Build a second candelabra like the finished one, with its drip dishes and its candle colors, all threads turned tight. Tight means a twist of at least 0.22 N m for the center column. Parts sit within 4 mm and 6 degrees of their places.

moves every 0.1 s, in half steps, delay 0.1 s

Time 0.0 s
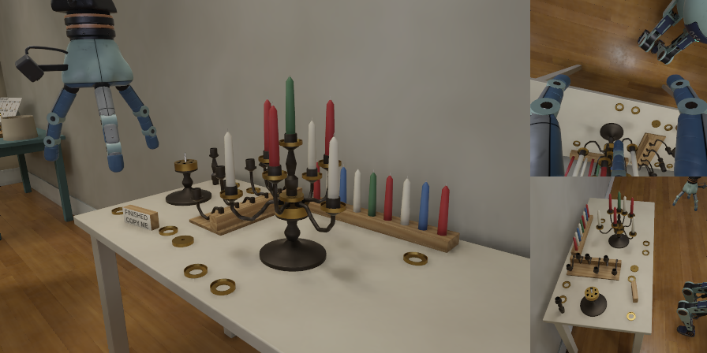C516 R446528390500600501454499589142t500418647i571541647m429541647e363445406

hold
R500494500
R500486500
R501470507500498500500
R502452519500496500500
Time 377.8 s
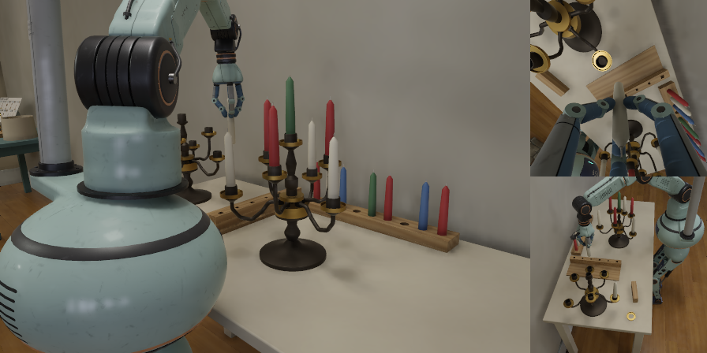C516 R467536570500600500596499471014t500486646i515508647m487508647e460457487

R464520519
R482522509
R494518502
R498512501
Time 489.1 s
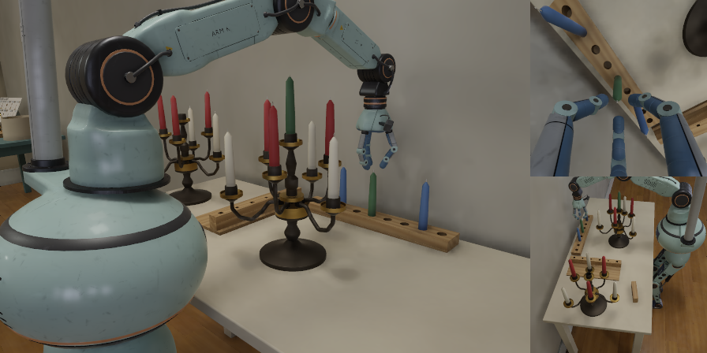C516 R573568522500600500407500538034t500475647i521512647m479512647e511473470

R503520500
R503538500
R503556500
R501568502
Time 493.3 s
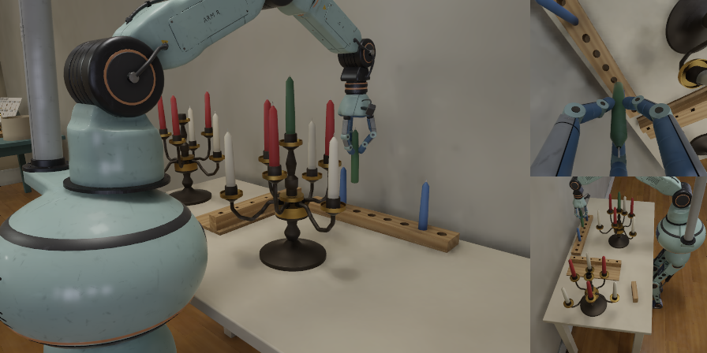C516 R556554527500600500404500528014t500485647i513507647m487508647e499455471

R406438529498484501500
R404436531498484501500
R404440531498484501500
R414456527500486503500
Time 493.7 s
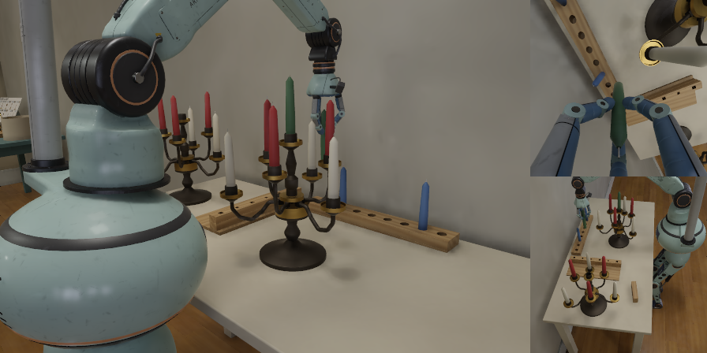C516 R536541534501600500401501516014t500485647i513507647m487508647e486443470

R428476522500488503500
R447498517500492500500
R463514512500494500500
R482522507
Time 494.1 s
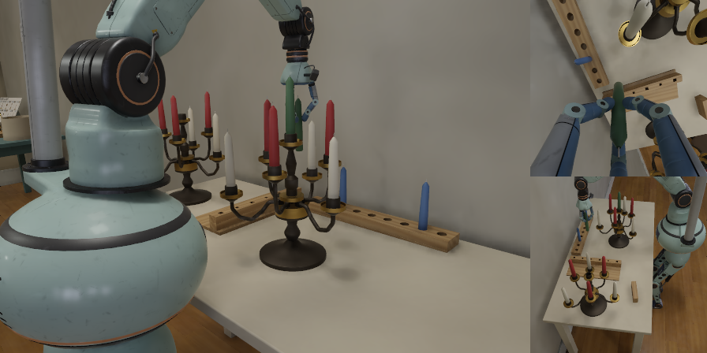C516 R521537538501600500400501508014t500485647i513507647m487508647e480440471

R494522502
R500514500
hold
R500500500
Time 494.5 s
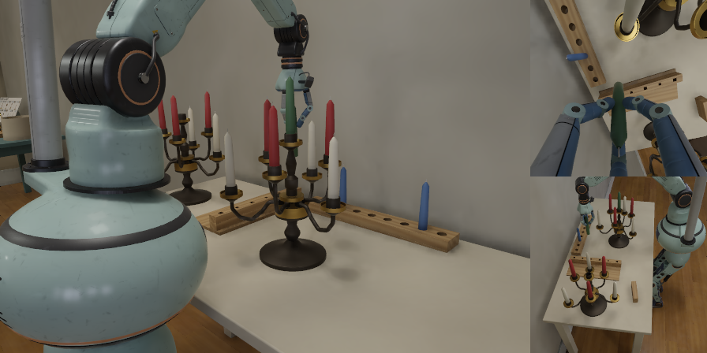C516 R520541539500600500400500507014t500485647i513507647m487508647e480441472

hold
hold
B500504500
Ri485493492m513491492 B500510500
B499516500
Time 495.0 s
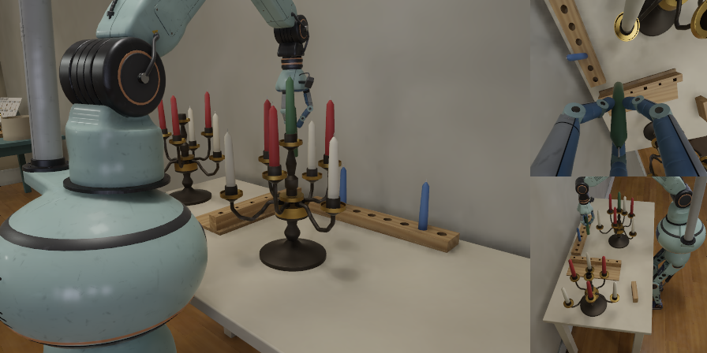C516 R520541539500600500400500507014t500485647i513507647m487508647e480441472

B499522500
B499527500
B499530501
B499532501
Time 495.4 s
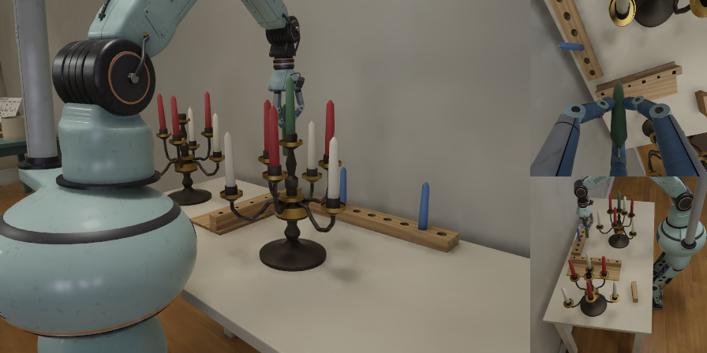C516 R512541547500600500400500507014t500485647i513508647m487507647e471441481

B498534500
B498534500
B499533500
B499530500
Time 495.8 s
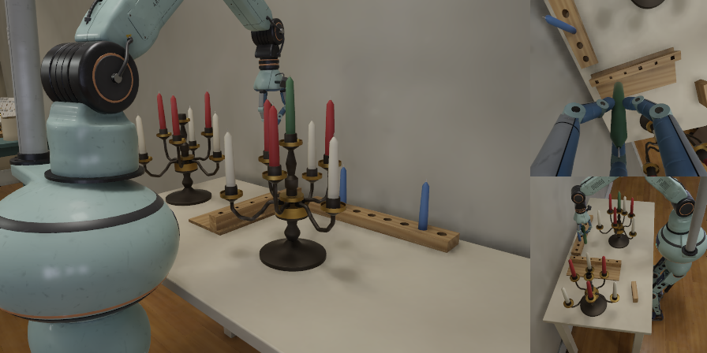C516 R501541557500600500400500507014t500485647i513508647m487507647e460441491

B499526500
B499521500
B499515500
B500508500
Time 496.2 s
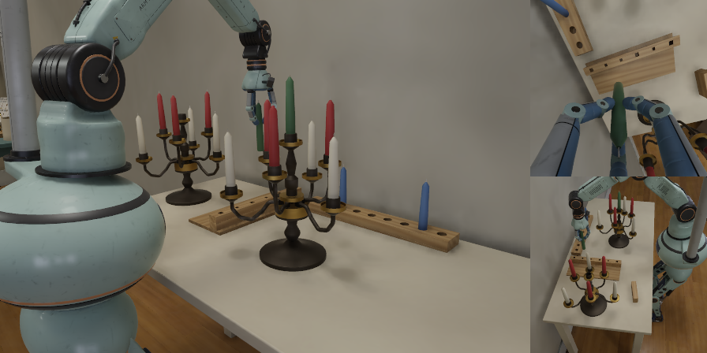C516 R493541565500600500400500507014t500485647i513508647m487507647e453441498

hold
hold
hold
hold
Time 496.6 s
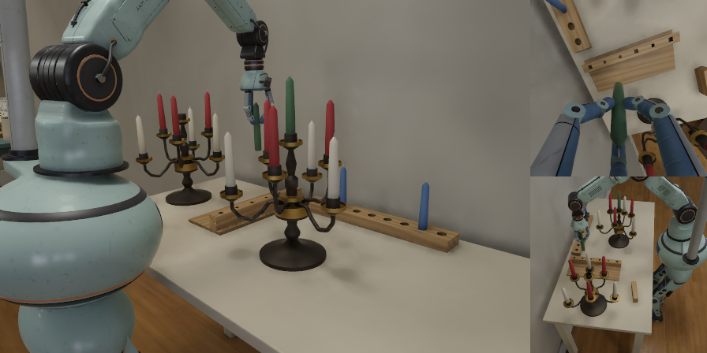C516 R493541565500600500400500507014t500485647i513508647m487507647e453441498

hold
hold
hold
R500494500
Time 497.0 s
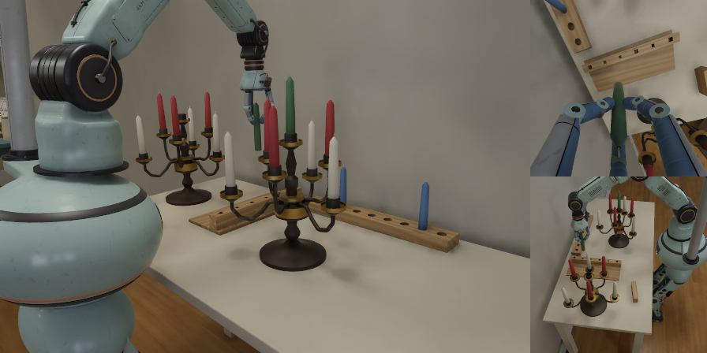C516 R493541565500600500400500507014t500485647i513508647m487507647e453441498

R497488502
R489478512
R479468522
R463460537
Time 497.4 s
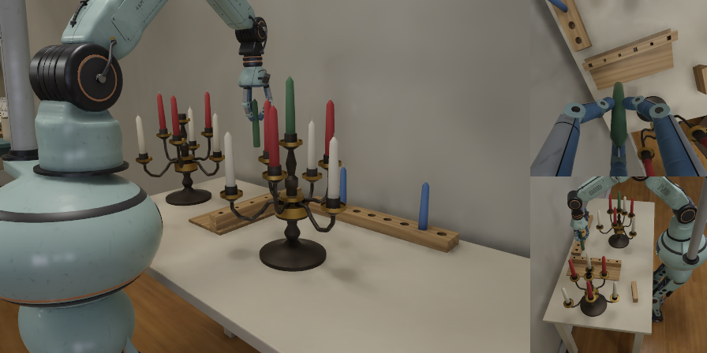C516 R491536568500600500400500507014t500485647i513508647m487507647e451440498

R449458551500502500500
R433456564
R424458571
R420458569
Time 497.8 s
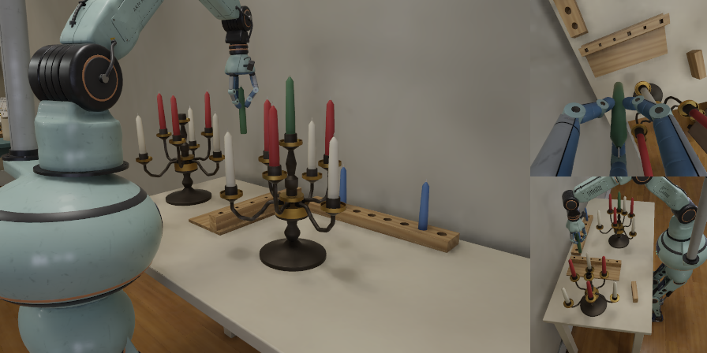C516 R477527581501600500400501508014t500485647i513508647m487507647e445442504

R417458563501502502500
R410458551
R403456539
R398458526
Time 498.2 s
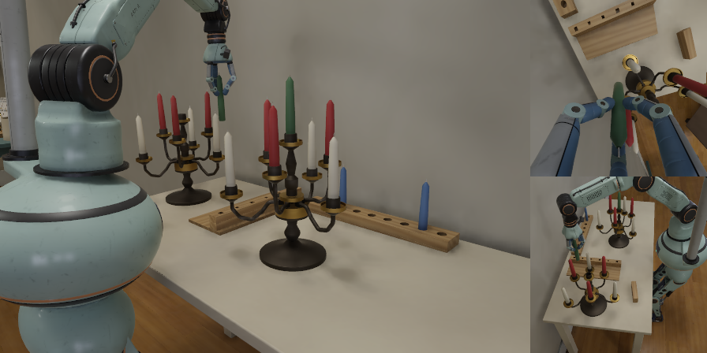C516 R457517592500600500400500509014t500485647i513508647m487507647e436444509

R396458517500502500500
R400462513
R406468511
R427482507
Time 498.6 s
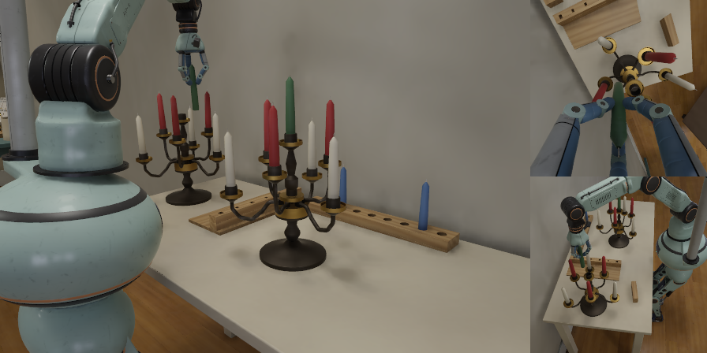C516 R436509595501600500400501510014t500485647i513508647m487507647e427442509

R444496507
R468510502
R486518501
R496516501501502502500
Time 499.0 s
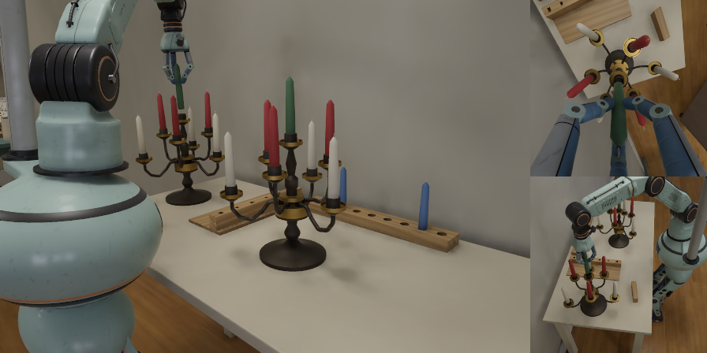C516 R427510596500600500400500510014t500485647i513508647m487507647e423442510

R500512500i486492492
hold
hold
hold
R502500499
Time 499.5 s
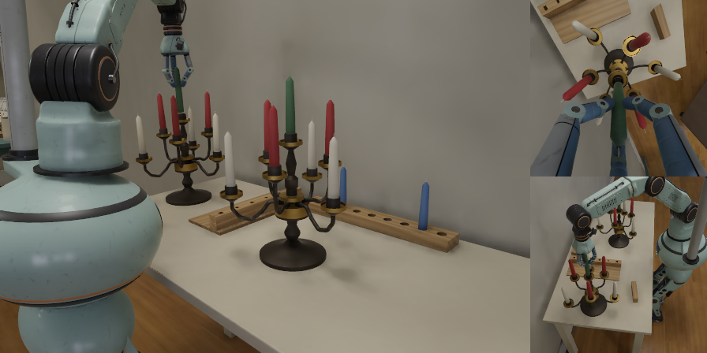C516 R427512596500600500401500511014t500485647i513507647m487507647e423442510

R503502495
R505504493
R505506496
R502508499
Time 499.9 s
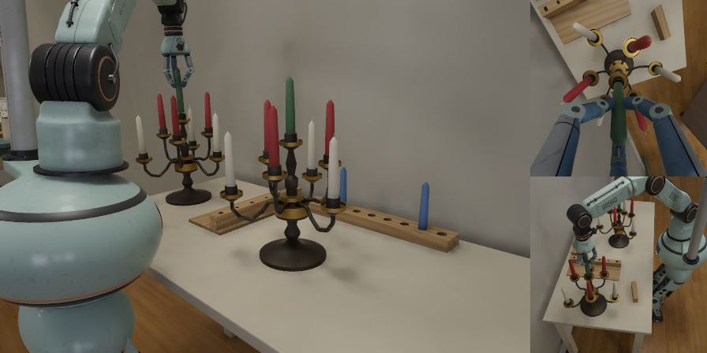C516 R428513595500600500401500511014t500485647i513507647m487507647e423441509

R500506500
R500506500
R500508500
R500508500
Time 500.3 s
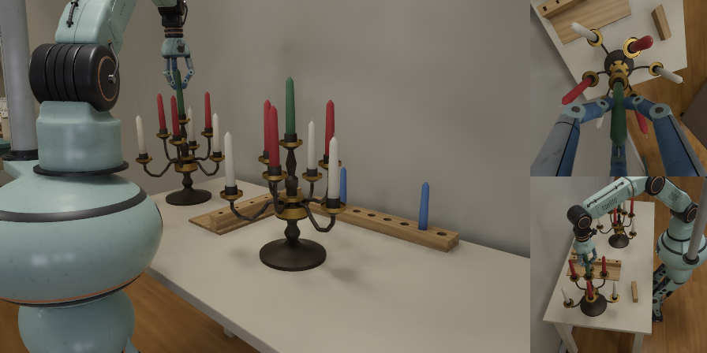C516 R428514595500600500401500511014t500485647i513507647m487507647e424441509

R500508500
R500510500
R500512500
R500510500
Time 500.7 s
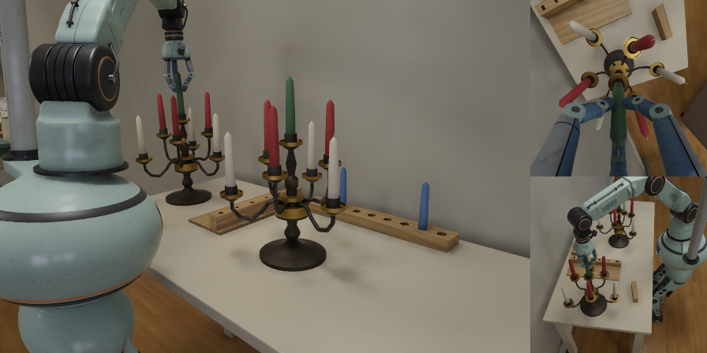C516 R428516595500600500401500511014t500485647i513507647m487507647e424442509

R500510500
R500510500
R501510502
R501510502
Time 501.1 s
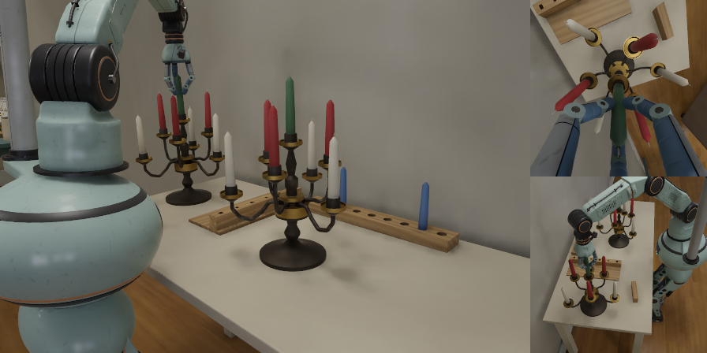C516 R428519595500600500401500511014t500485647i513507647m487507647e424442510

R500508500
R499506498
R500506500
R500500500
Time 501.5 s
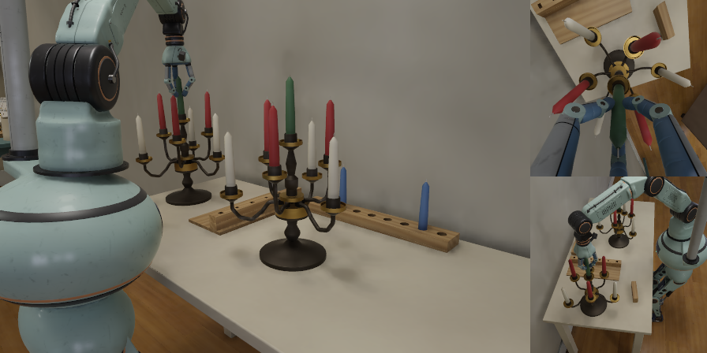C516 R428520595500600500401500511014t500485646i513507647m487507647e424442510

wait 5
Rt500507497i491495496m508495496
Rt500501499i498499499m501499499
Rt500498500i501501500m499501500
Rt500496500i503502500m497502500
Rt500493500i507504500m494504500
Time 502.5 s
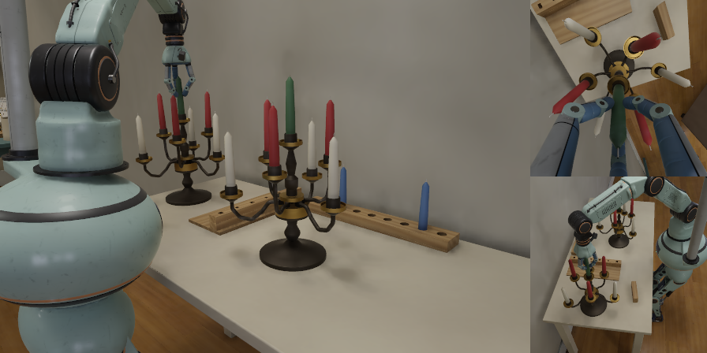C516 R428520595500600500401500511018t500483647i514508647m485508647e424442510

Rt500493500i508504500m493504500
Rt500496500i505503500m496503500
Rm498501500
R500496500
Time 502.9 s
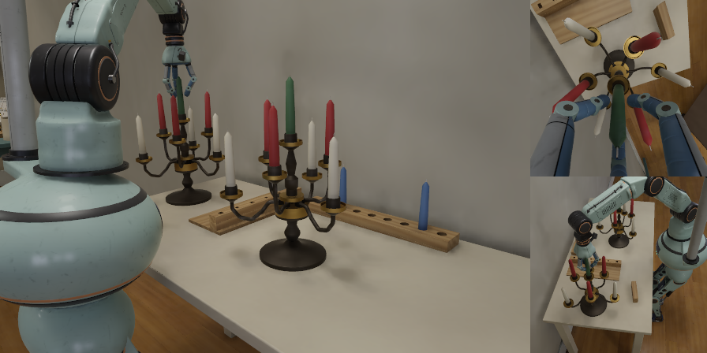C516 R428520595500600500401500511032t500476647i521512647m479512647e424442510

R500490500
R500480500
R500466500
R498450501
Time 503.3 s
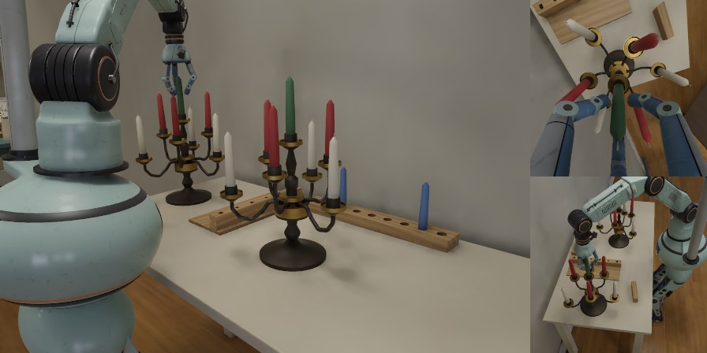C516 R428517595500600500401500511032t500476647i521512647m479512647e424441509

R500438500
R500430497
R499430493
R498434481t500491500i507504500m492505500
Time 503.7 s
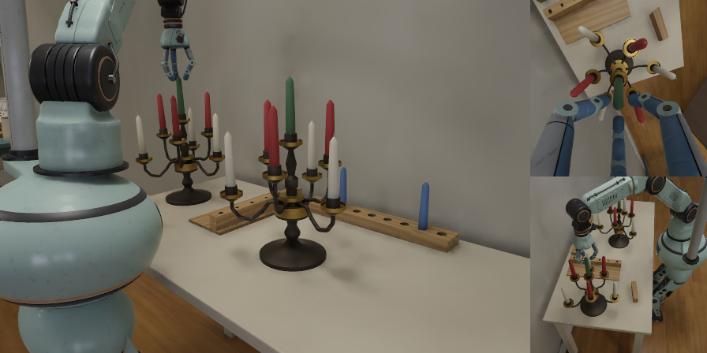C516 R428503595500600500401500511032t500476647i521512647m479512647e423440508

R496440460t500481500i516509500m483510500
R493448437t500482500
R491456415
R489466403i505503499
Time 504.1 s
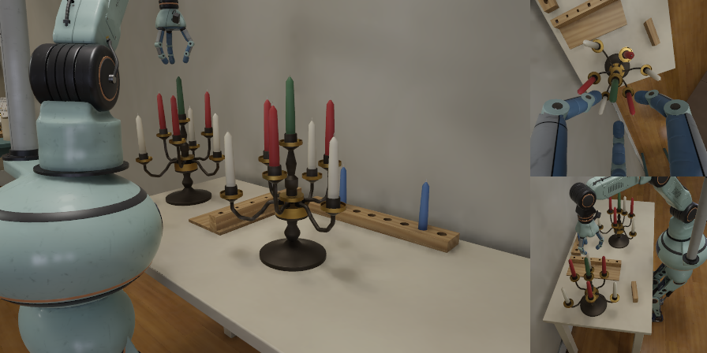C516 R427491585500600501401500511065t500459647i534520647m465520647e423428495

R490480408
R491494425
R493508447
R495516465
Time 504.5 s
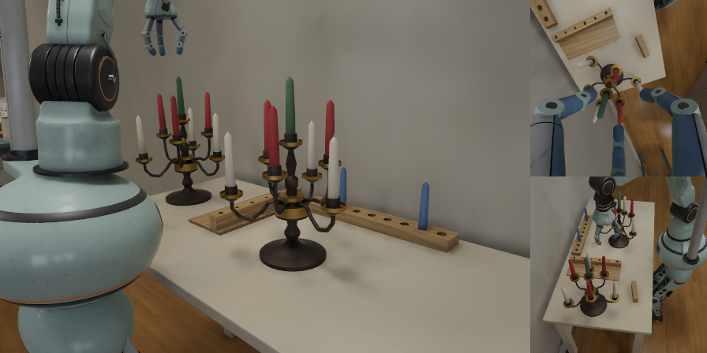C516 R425487566500600501401500511070t500457647i537522646m462522647e422419478

R499518486
R500514497
R502508499
hold
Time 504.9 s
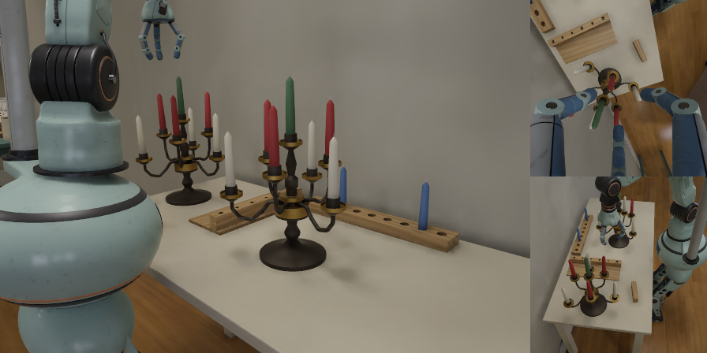C516 R425491563500600500401500511071t500457647i537522646m462522647e422418477

R500500500
hold
hold
hold
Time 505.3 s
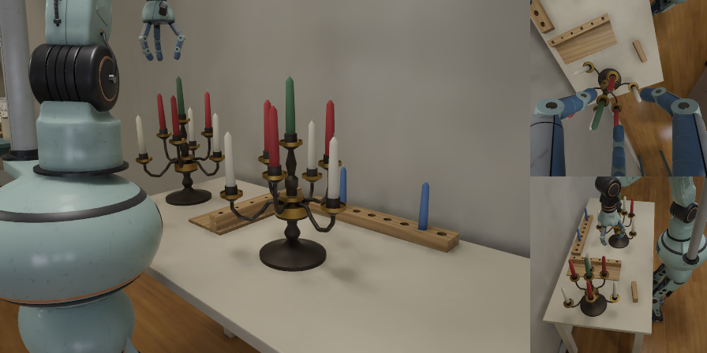C516 R425491563500600500401500511071t500457647i537522646m462522647e422418477

hold
hold
hold
hold
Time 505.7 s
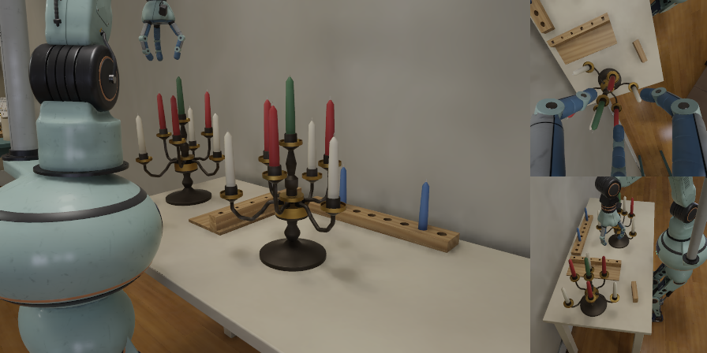C516 R425491563500600500401500511071t500457647i537522646m462522647e422418477

done
